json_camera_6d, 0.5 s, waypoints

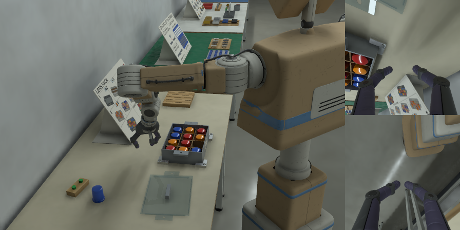R 593 6 1754, 3 89 46, -95 17 -26, 8, tips 0 -13 146, 0 12 146. L -113 119 1594, -15 64 76, -94 14 -30, 45, tips 0 31 146, 0 -30 147. Base. Camera 933, -4 -89 -46
{"right": {"position": [0.593, 0.006, 1.754], "rotation": [0.308, 0.427, -0.850, -0.951, 0.167, -0.261], "gripper": 0.008, "thumb": [0.000, -0.013, 0.146], "index": [0.000, 0.012, 0.146]}, "left": {"position": [-0.113, 0.119, 1.594], "rotation": [0.293, 0.758, -0.583, -0.945, 0.135, -0.299], "gripper": 0.045, "thumb": [0.000, 0.031, 0.146], "index": [0.000, -0.030, 0.147]}, "base": [0.000, 0.000, 0.000]}

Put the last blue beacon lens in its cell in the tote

{"right": {"position": [0.593, 0.006, 1.754], "rotation": [0.308, 0.428, -0.850, -0.951, 0.168, -0.260], "gripper": 0.008, "thumb": [0.000, -0.013, 0.146], "index": [0.000, 0.012, 0.147]}, "left": {"position": [-0.234, 0.213, 1.456], "rotation": [0.135, 0.666, -0.734, -0.991, 0.078, -0.111], "gripper": 0.044, "thumb": [0.000, 0.032, 0.146], "index": [0.000, -0.031, 0.147]}, "base": [0.000, 0.000, 0.000]}
